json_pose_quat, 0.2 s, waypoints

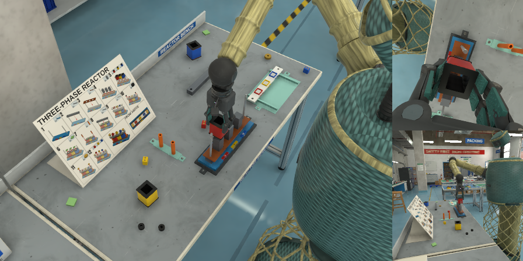R 502 -111 196, -1 0 -100, 99 -13 -1, 54. Base. Camera 153 737 1253, 29 -57 -77, -89 -46 0
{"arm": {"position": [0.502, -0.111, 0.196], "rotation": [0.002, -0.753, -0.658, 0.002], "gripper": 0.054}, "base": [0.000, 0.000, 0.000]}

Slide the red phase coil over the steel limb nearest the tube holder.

{"arm": {"position": [0.501, -0.112, 0.176], "rotation": [0.002, -0.753, -0.658, 0.000], "gripper": 0.040}}
